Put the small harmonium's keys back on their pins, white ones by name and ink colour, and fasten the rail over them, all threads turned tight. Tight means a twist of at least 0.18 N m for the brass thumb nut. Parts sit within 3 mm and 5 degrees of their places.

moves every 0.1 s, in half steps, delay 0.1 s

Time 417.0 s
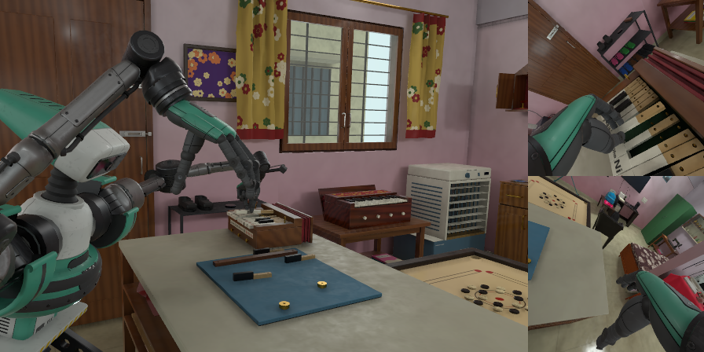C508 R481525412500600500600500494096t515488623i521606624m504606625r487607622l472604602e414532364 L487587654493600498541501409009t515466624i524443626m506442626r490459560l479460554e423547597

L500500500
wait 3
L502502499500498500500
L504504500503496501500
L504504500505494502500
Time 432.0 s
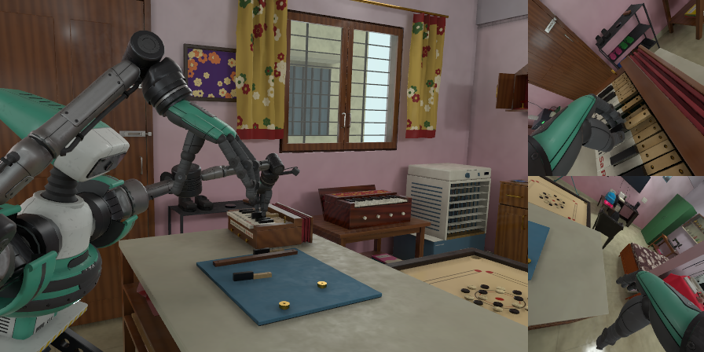C508 R481525412500600500600500494096t515488623i521606624m504606625r487607622l472604602e414532364 L499589648494600494545497411008t515465625i524442626m506441625r491459560l479460554e438549587

L500504500500498500500
L502504499
L501504497500498500500
L499504498
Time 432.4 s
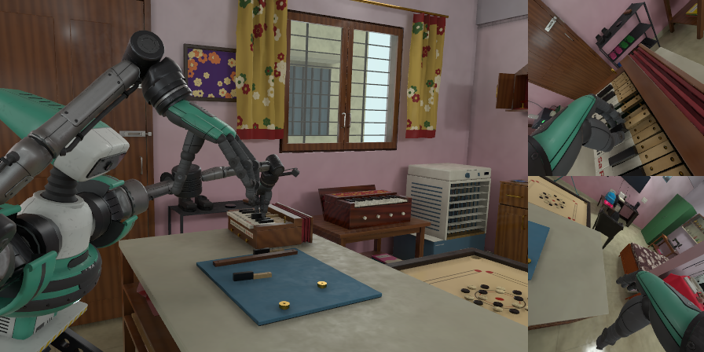C508 R481525412500600500600500493096t515488623i521606624m504606625r487607622l472604602e414532364 L499590648494600494546497411008t515465625i524442626m506441625r491459560l479460554e438549586

L500504500
L500504500
hold
hold
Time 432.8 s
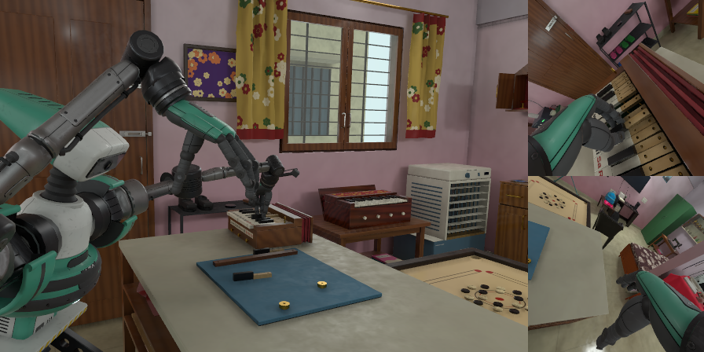C508 R481525412500600500600500494096t515488623i521606624m504606625r487607622l472604602e414532364 L499591648495600494547497412008t515465625i524442626m506441625r491459560l479460554e439549586

hold
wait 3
L500498500499502498500
L498492501500502496500
L496488500500504496500
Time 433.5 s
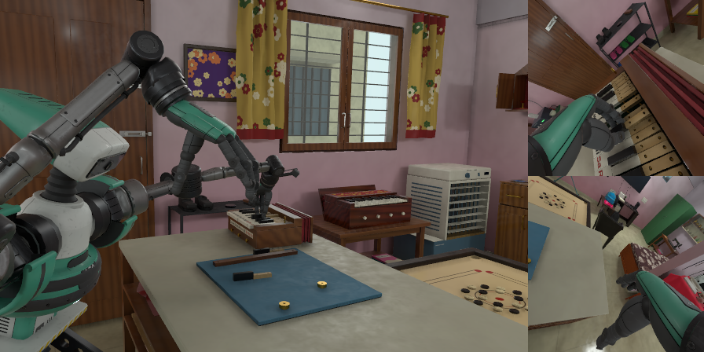C508 R481525412500600500600500493096t515488623i521606624m504606625r487607622l472604602e414532364 L499591648495600494546497411008t515465625i524442626m506441625r491459560l479460554e438549587

L494488501500504496500
L496492500
hold
hold
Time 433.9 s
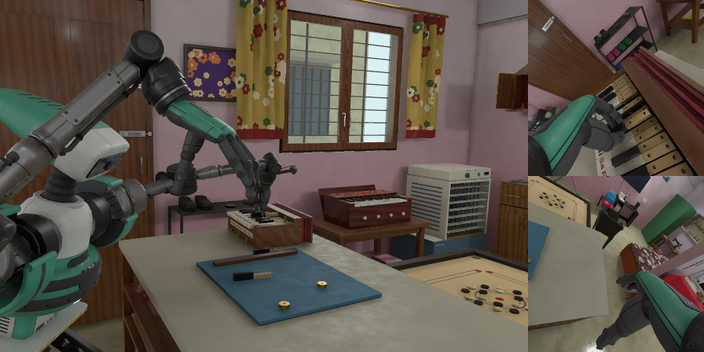C508 R481525412500600500600500493096t515488623i521606624m504606625r487607622l472604602e414532364 L498589648498600494544496410008t515465625i524442626m506441625r491459560l479460554e434548590

hold
hold
hold
hold
L503500501500498504500
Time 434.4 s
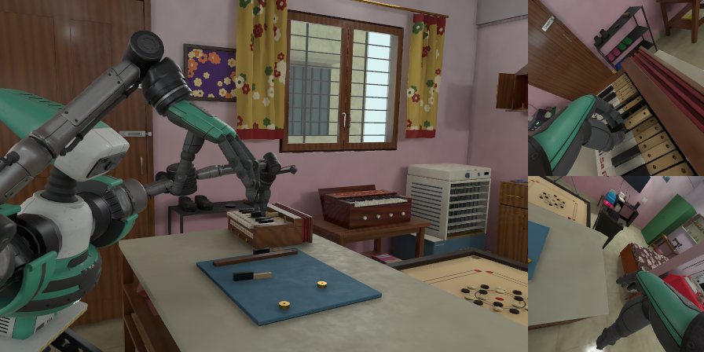C508 R481525412500600500600500494096t515488623i521606624m504606625r487607622l472604602e414532364 L498589648498600494544496410008t515465625i524442626m506441625r491459560l479460554e434548590

L503498501500498509500
L504498500498498510500
L504498498499498507500
L503500496500500504500
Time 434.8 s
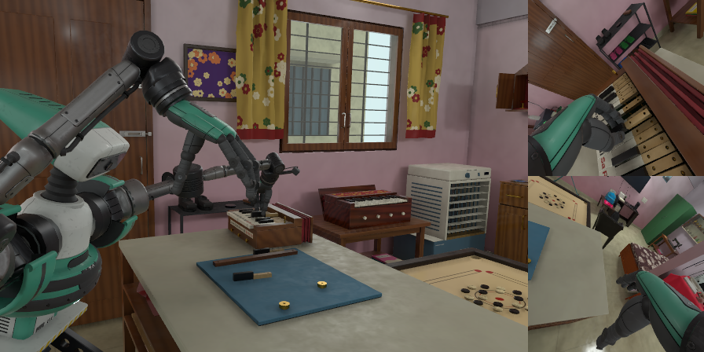C508 R481525412500600500600500493096t515488623i521606624m504606625r487607622l472604602e414532364 L499589648492599493546497411008t515465625i524442626m506441625r491459560l479460554e440549585

L500502500
L496506502
L496506502
L498504501500498500500
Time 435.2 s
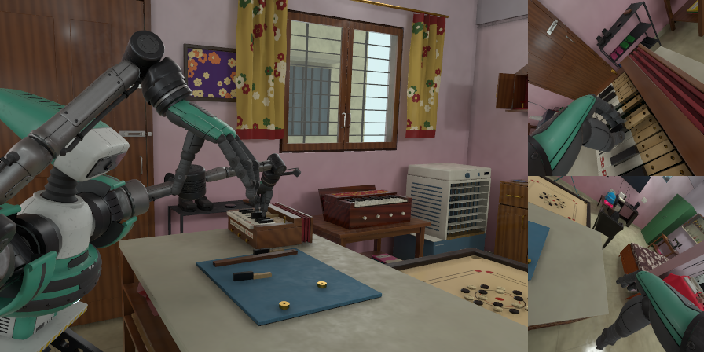C508 R481525412500600500600500494096t515488623i521606624m504606625r487607622l472604602e414532364 L498589648491599493546498411008t515465625i524442626m506441625r491459560l479460554e442549583

L500504500
L501504497500498500500
L501504497500498500500
L499504498500498500500
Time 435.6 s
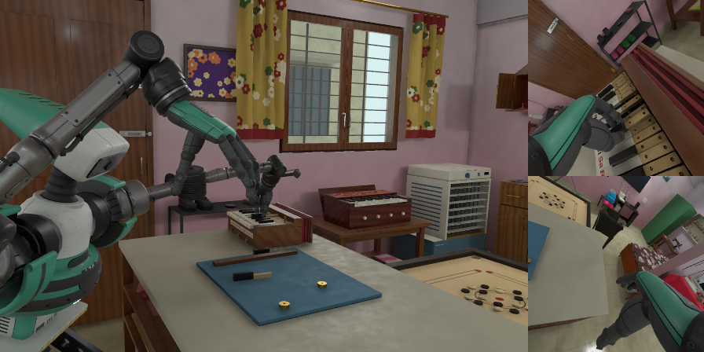C508 R481525412500600500600500493096t515488623i521606624m504606625r487607622l472604602e414532364 L499590648491599493547498412008t515465625i524442626m506441625r491459560l479460554e442550583

L500504500
L500504500
L500504500
hold
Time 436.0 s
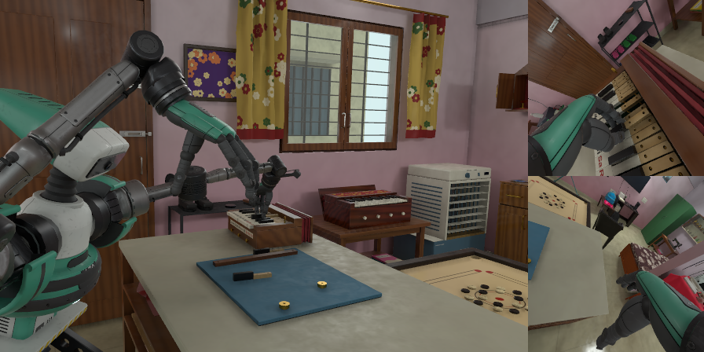C508 R481525412500600500600500494096t515488623i521606624m504606625r487607622l472604602e414532364 L499591648491599494547499412008t515465625i524442626m506441625r491459560l479460554e443550582

hold
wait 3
L498498501501502497500
L498492501502504495500
L496488502501504493500e463482530
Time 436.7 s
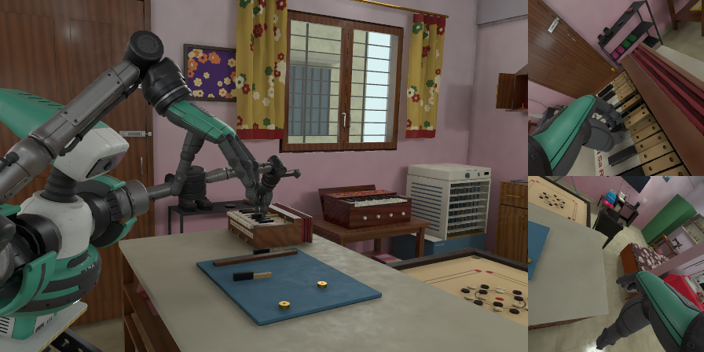C508 R481525411500600500600500493096t515488623i521606624m504606625r487607622l472604602e414532364 L499591648492600494547499412008t515465625i524442626m506441625r491459560l479460554e441550584

L496488500502504495500
hold
L498496501499502498500
hold
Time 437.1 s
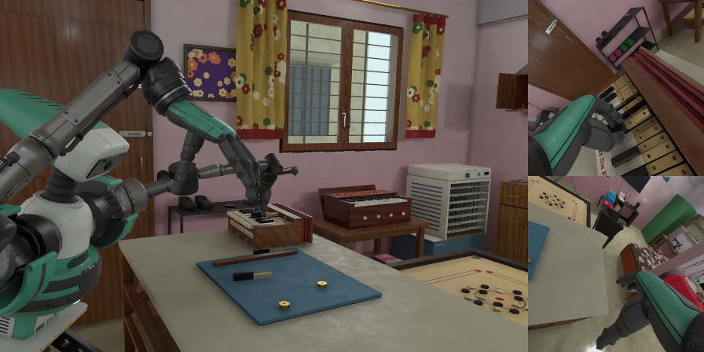C508 R481525412500600500600500493096t515488623i521606624m504606625r487607622l472604602e414532364 L498589648495600496545498410008t515465625i524442626m506441625r491459560l479460554e435547589

hold
hold
hold
hold
L502500499500500504500
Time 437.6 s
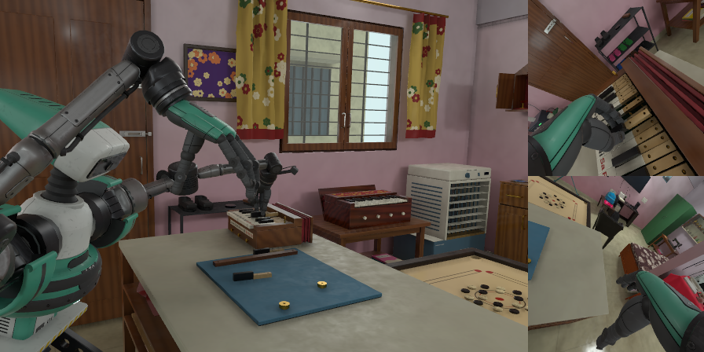C508 R481525412500600500600500494096t515488623i521606624m504606625r487607622l472604602e414532364 L498589648496600495544497410008t515465625i524442626m506441625r491459560l479460554e435547589

L502498499501498506500
L504498498501498506500
L502500499500500504500
hold
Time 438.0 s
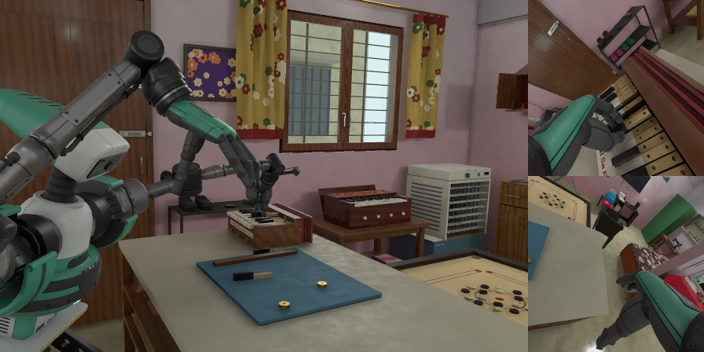C508 R481525412500600500600500493096t515488623i521606624m504606625r487607622l472604602e414532364 L499589648492600495545499411008t515465625i524442626m506441625r491459560l479460554e439548586

L498502501501500502500
L498504501
L498506501
L498506501500498500500
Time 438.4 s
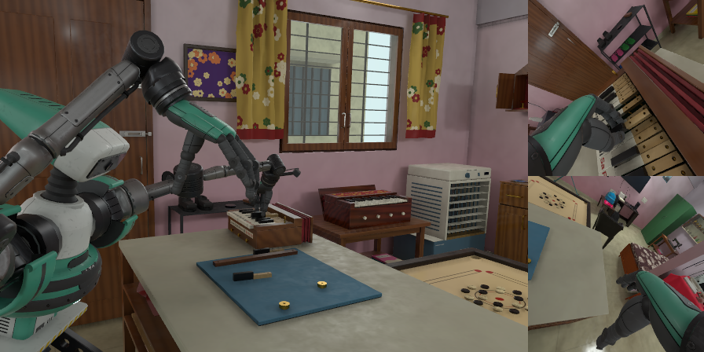C508 R481525412500600500600500494096t515488623i521606624m504606625r487607622l472604602e414532364 L498589648491599495545500411008t515465625i524442626m506441625r491459560l479460554e440548585

L498504501
L500504500500498500500
L502506499500498500500
L502508499
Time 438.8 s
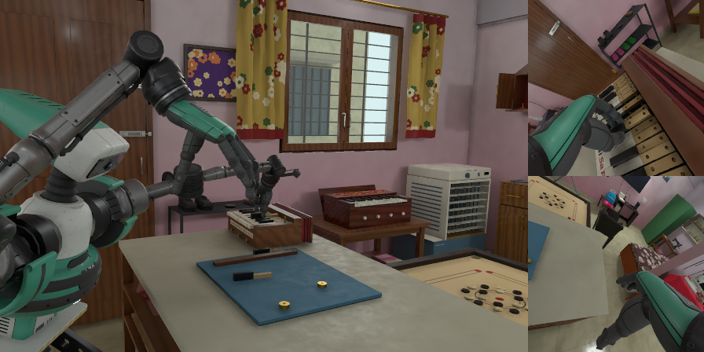C508 R481525412500600500600500493096t515488623i521606624m504606625r487607622l472604602e414532364 L498590648491599495546500411008t515465625i524442626m506441625r491459560l479460554e440549585

L500508500
L500508500
hold
hold
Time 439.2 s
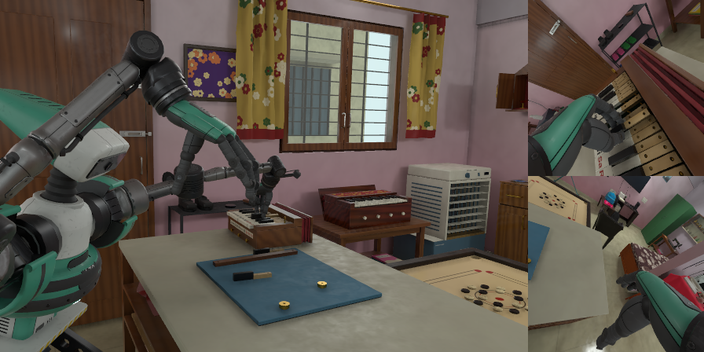C508 R481525412500600500600500494096t515488623i521606624m504606625r487607622l472604602e414532364 L498591648491600495546500411008t515466625i524442626m506442625r491459560l479460554e440549585

hold
hold
hold
hold
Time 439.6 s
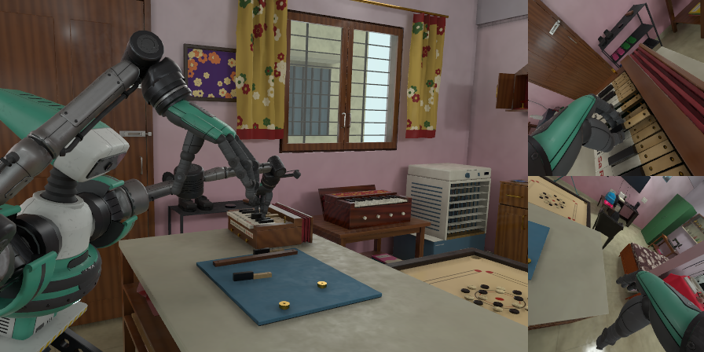C508 R481525412500600500600500494096t515488623i521606624m504606625r487607622l472604602e414532364 L498591648491600495546500411008t515466625i524442626m506442625r491459560l479460554e440549585

L499498503496498495500
L497492504491496491500
L495494503493496490500
L494496501494498492500
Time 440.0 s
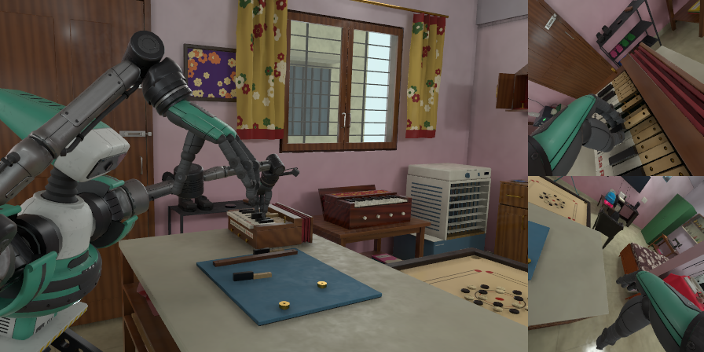C508 R481525412500600500600500494096t515488623i521606624m504606625r487607622l472604602e414532364 L498590648495600492548495412009t515465625i524442626m506441625r491459560l479460554e440549585

hold
L497498499498500496500
hold
L500500500500500500500
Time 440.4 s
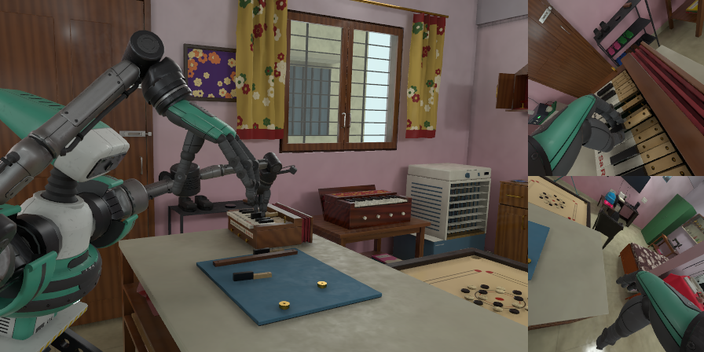C508 R481525412500600500600500494096t515488623i521606624m504606625r487607622l472604602e414532364 L498590648499599490548492413009t515465625i524442626m506441625r491459560l479460554e437548588

L500500500
hold
hold
hold
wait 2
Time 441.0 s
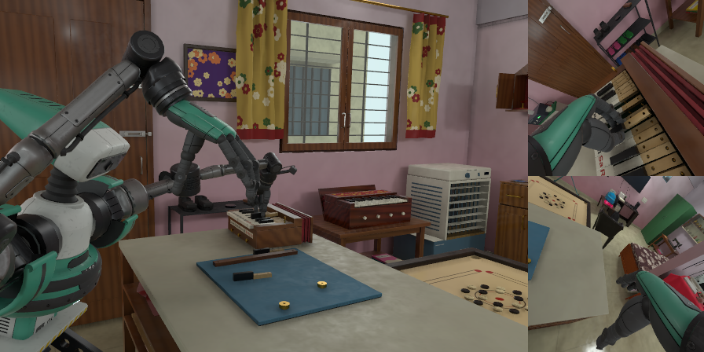C508 R481525412500600500600500494096t515488623i521606624m504606625r487607622l472604602e414532364 L498590648499599490548492413009t515465625i524442626m506441625r491459560l479460554e437548588

L498500501
hold
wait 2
L498478496
L501458488
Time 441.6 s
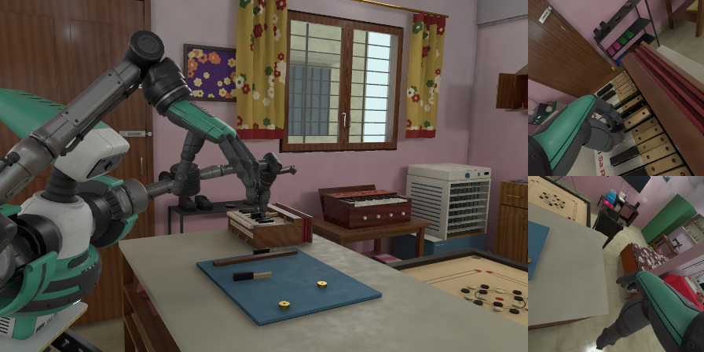C508 R481525412500600500600500493096t515488623i521606624m504606625r487607622l472604602e414532364 L498590648499599490548492413009t515465625i524442626m506441625r491459560l479460554e437548588

L506446462498500501500
L512448432498498501500
L521468404498498501500
L523494385497498504500e486488504
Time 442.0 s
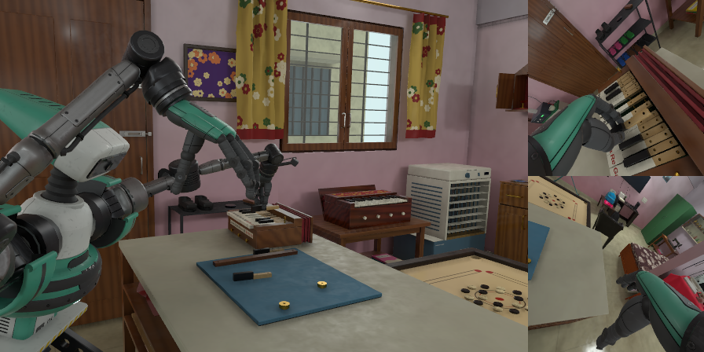C508 R481525412500600500600500493096t515488623i521606624m504606625r487607622l472604602e414532364 L499580641498599489549491413008t515465625i524442626m506441625r491459560l479460554e436544587

L524516378
L525528375496498502500
L526538377495498503500e514500487
L525544380495498503500e523492478
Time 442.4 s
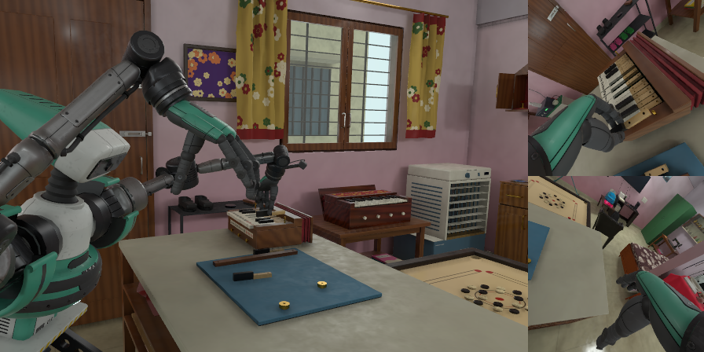C508 R481525412500600500600500493096t515488623i521606624m504606625r487607622l472604602e414533364 L504582616497599488550491414008t515465625i524442626m506441625r491459560l479460554e435543588

L524550382495498503500e528500476
L524554382495498503500e531508472
L523560385495498503500e537512470
L521560390
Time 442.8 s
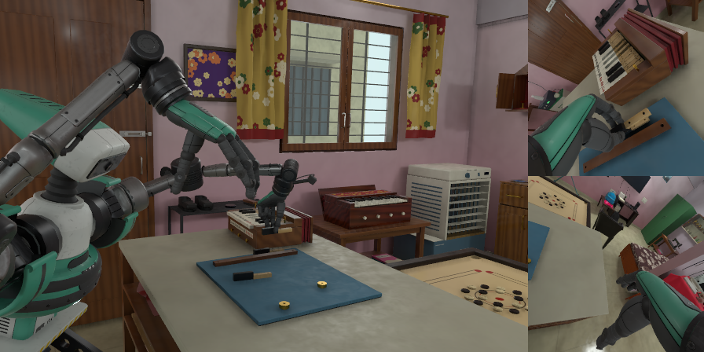C508 R481525412500600500600500494096t515488623i521606624m504606625r487607622l472604602e414532364 L510594588495599485551490415008t515465625i524442626m506441625r491459560l479460554e442544581

L517558406496498502500
L514552427
L510544456
L504536480t501494498i500502499m500502499
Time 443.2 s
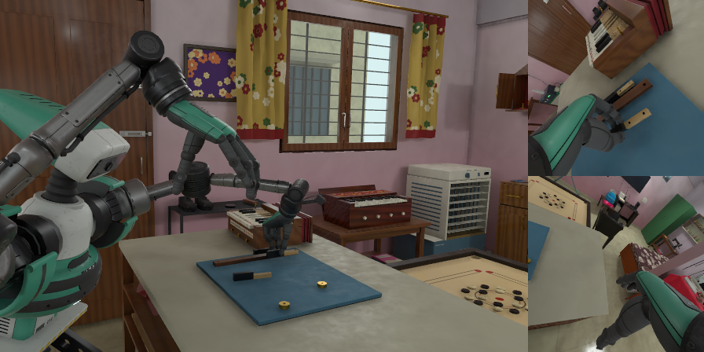C508 R481525412500600500600500493096t515488623i521606624m504606625r487607622l472604602e414532364 L514605570495599484552489415008t515465625i524442626m506441625r491459560l479460554e448548575

L500520496t500498500i500501500m500501500
L500504500t500501500i500499500m500499500
Lt500502500m500499500
Lt500502500i500498500m500498500
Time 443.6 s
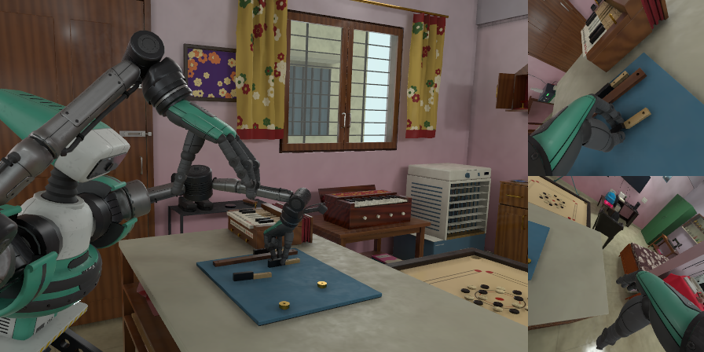C508 R481525412500600500600500494096t515488623i521606624m504606625r487607622l472604602e414532364 L514609569495599484552489416010t515466625i525441626m507440626r491459560l479460554e448549575

Lt500503500i500497500m500497500
L500496500t500505500i500494500m500495500r500500501l500500501
L500484500r500500502
L499468498504502498500t500500499i499499500m500500499r500501504l500500502
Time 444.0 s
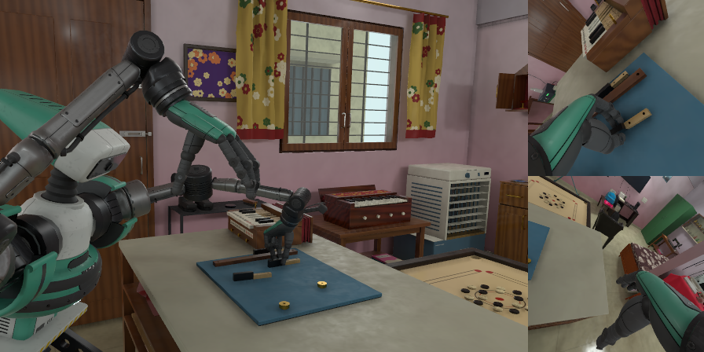C508 R481525412500600500600500494096t515488623i521606624m504606625r487607622l472604602e414532364 L514609569495599484552489416017t515470625i524437626m507437626r491459560l479460554e448549575

L498456496514504496500m500501500r500501504
L497454495523506492500t500499500m500501500r499500504l500500502e494468496
L499470494523508492500e497476495
L500490496517506494500l500500502
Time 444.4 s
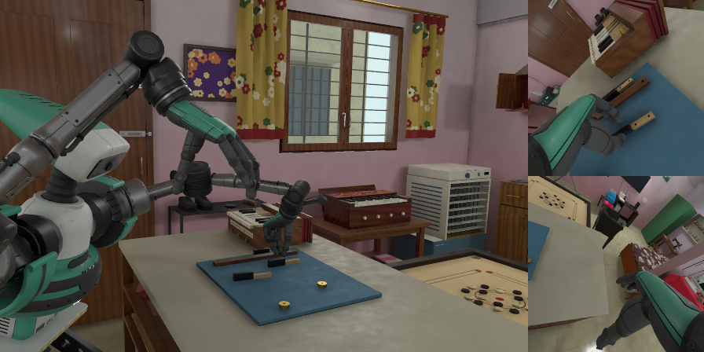C508 R481525412500600500600500493096t515488623i521606624m504606625r487607622l472604602e414532364 L514601568498600492550494413019t515470624i524436626m507436626r490460564l479460556e448545575

Lr500500501
hold
Ll500501501
hold
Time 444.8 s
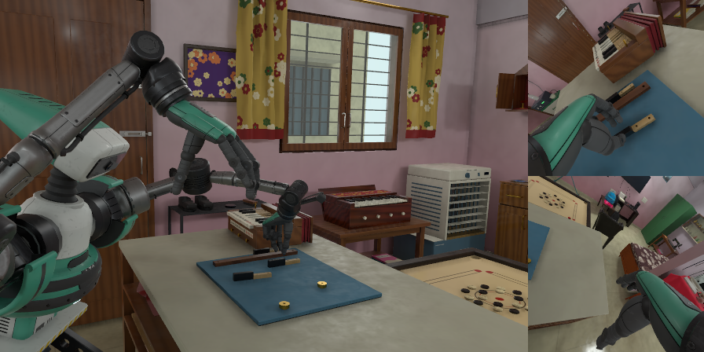C508 R481525412500600500600500494096t515488623i521606624m504606625r487607622l472604602e414532364 L514600568500600500547500412019t515470625i524436626m507436626r490460566l478460558e447544575

hold
Ll501500501
hold
hold
L497514499
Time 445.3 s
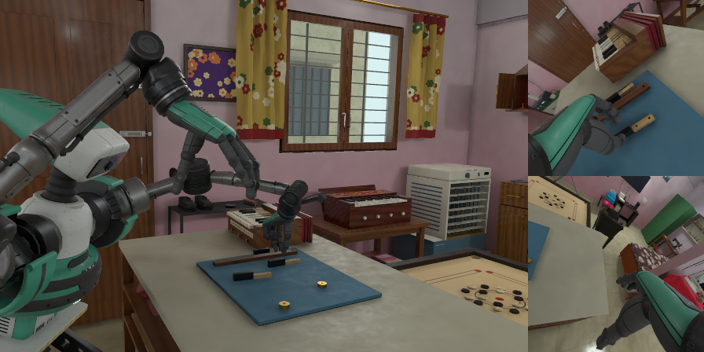C508 R481525412500600500600500494096t515488623i521606624m504606625r487607622l472604602e414532364 L514600568500600500547500412019t515470625i524436626m507436626r490460566l479461560e447544575

L497530499
L498536501
L500532500t500496500i500504500m500503500
L500518500t500494500i500507500m500506500
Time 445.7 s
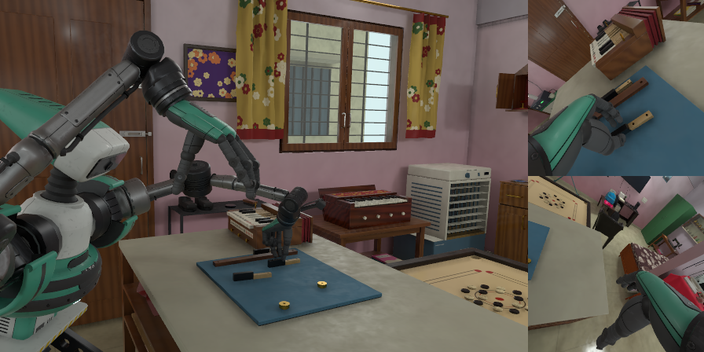C508 R481525412500600500600500494096t515488623i521606624m504606625r487607622l472604602e414532364 L514606568500600500547500412017t515469625i524437626m507437626r490460566l479461560e448546575

Lt500494500i500507500
L500498500502500499500t500494500i500507500m500506500
Lt500498499i500503499m500501499
Lt501493497i499504498m499503498r500500498l500500499
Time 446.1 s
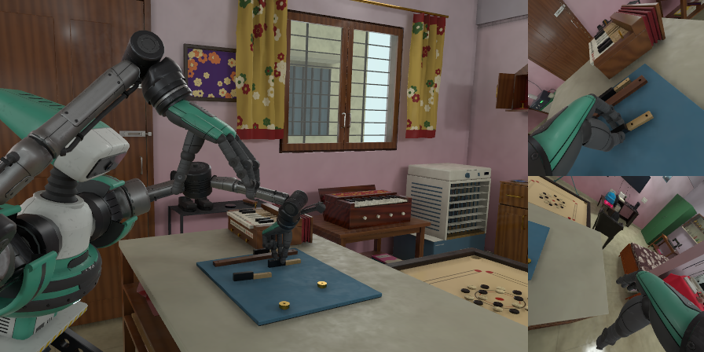C508 R481525412500600500600500494096t515488623i521606624m504606625r487607622l472604602e414532364 L514607568500600500547500412009t515466625i524443627m507442626r490460566l479461560e448547575

L498498501t501492497r500500497l500500497
L497482504r500500497
L495462513r500500497l500500498
L492446535r500500497l500500498
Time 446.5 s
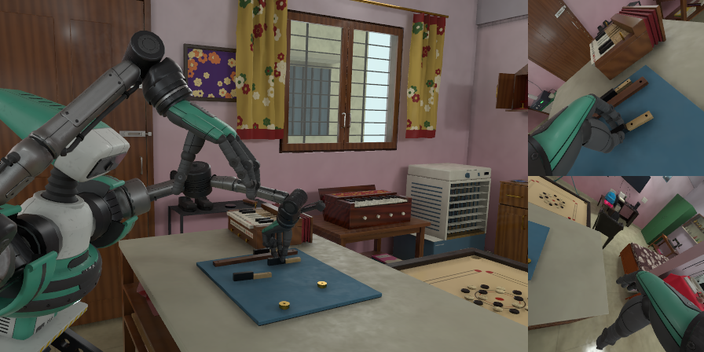C508 R481525412500600500600500494096t515488623i521606624m504606625r487607622l472604602e414532364 L514605568500600500547500412008t515466624i524443626m506442625r490460563l479461557e448546575

Re500500500 L486440560499502503500e472476524
L482438584r500499498l500499498e463478533
L478438599499502503500e459478535
L478444608501502502500
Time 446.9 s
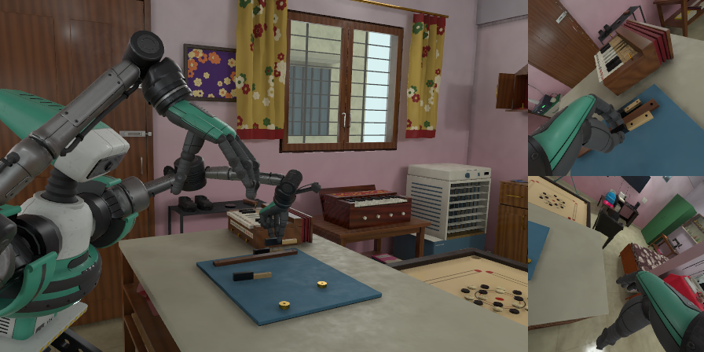C508 R481526412500600500600500493096t515488623i521606624m504606625r487607622l472604602e414532364 L511593582499600500546500411008t515466624i524443626m506442625r490459560l478460554e442542580

L477446610500502500500r500499499
L475458616501502502500
L476462618501504502500
L476472618501504502500e474498519
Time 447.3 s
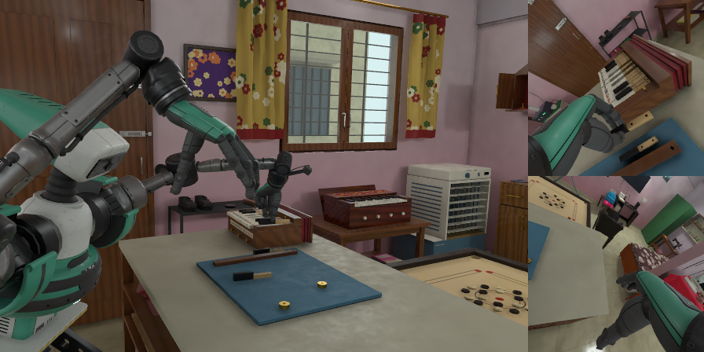C508 R481525412500600500600500493096t515488623i521606624m504606625r487607622l472604602e414532364 L506582606498600499545500410008t515466624i524443626m506442625r490458559l478459554e434540587

L475480620e480496514
L477494619501502502500
L477506615501504502500
L481520600
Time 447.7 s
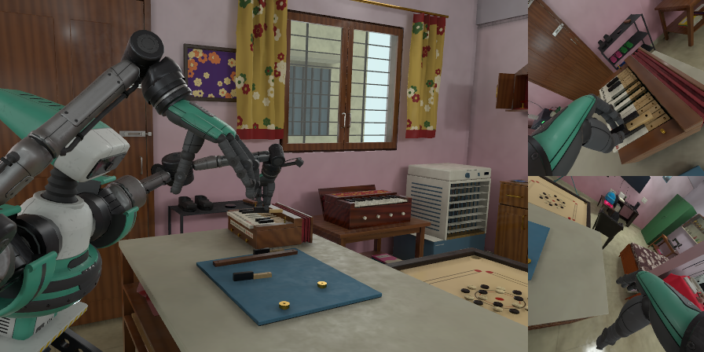C508 R481525412500600500600500494096t515488623i521606624m504606625r487607622l472604602e414532364 L501579631496600498543500409008t515466624i524443626m506442625r490458559l478459554e430540590

L485526580
L491526555502502499500
L495522536
L497512517
